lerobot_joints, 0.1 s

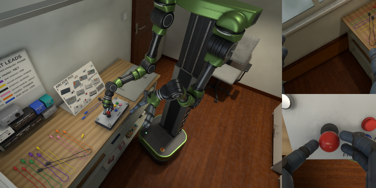R joints 5 6 80 25 -53 138, 557 -229 100, 0 0 -100, -89 -45 0, 33, tips 0 -25 145, 12 25 146, -12 26 146. L joints 0 8 133 34 -98 69, 597 165 492, 85 5 -53, -16 -93 -34, 126, tips 0 75 145, 12 -75 147, -12 -74 146. Torso joints 795. Base. Camera 955 525 1184, -49 -49 -72, -75 65 7
{"right_j1.pos": 5.4, "right_j2.pos": 5.6, "right_j3.pos": 80.2, "right_j4.pos": 25.2, "right_j5.pos": -52.9, "right_j6.pos": 138.3, "right_grip.pos": 27, "right_thumb_x.pos": 0.0, "right_thumb_y.pos": -25.1, "right_thumb_z.pos": 145.0, "right_index_x.pos": 11.5, "right_index_y.pos": 24.6, "right_index_z.pos": 146.2, "right_middle_x.pos": -11.5, "right_middle_y.pos": 26.4, "right_middle_z.pos": 146.5, "left_j1.pos": -0.1, "left_j2.pos": 8.2, "left_j3.pos": 133.0, "left_j4.pos": 34.3, "left_j5.pos": -97.9, "left_j6.pos": 68.9, "left_grip.pos": 100, "left_thumb_x.pos": 0.0, "left_thumb_y.pos": 75.1, "left_thumb_z.pos": 145.3, "left_index_x.pos": 11.5, "left_index_y.pos": -74.5, "left_index_z.pos": 146.6, "left_middle_x.pos": -11.5, "left_middle_y.pos": -74.3, "left_middle_z.pos": 146.1, "t1.pos": 794.8, "forward.pos": 0.0, "left.pos": 0.0, "turn_left.pos": 0.0}

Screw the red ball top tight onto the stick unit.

{"right_j1.pos": 5.6, "right_j2.pos": 2.3, "right_j3.pos": 89.4, "right_j4.pos": 23.5, "right_j5.pos": -58.3, "right_j6.pos": 141.2, "right_grip.pos": 54, "right_thumb_x.pos": 0.0, "right_thumb_y.pos": -44.2, "right_thumb_z.pos": 145.0, "right_index_x.pos": 11.5, "right_index_y.pos": 42.7, "right_index_z.pos": 146.1, "right_middle_x.pos": -11.5, "right_middle_y.pos": 42.5, "right_middle_z.pos": 146.4, "left_j1.pos": -0.1, "left_j2.pos": 8.2, "left_j3.pos": 133.1, "left_j4.pos": 34.3, "left_j5.pos": -97.9, "left_j6.pos": 68.9, "left_grip.pos": 100, "left_thumb_x.pos": 0.0, "left_thumb_y.pos": 74.5, "left_thumb_z.pos": 145.2, "left_index_x.pos": 11.5, "left_index_y.pos": -74.4, "left_index_z.pos": 146.7, "left_middle_x.pos": -11.5, "left_middle_y.pos": -74.3, "left_middle_z.pos": 146.2, "t1.pos": 794.8, "forward.pos": 0.0, "left.pos": 0.0, "turn_left.pos": 0.0}
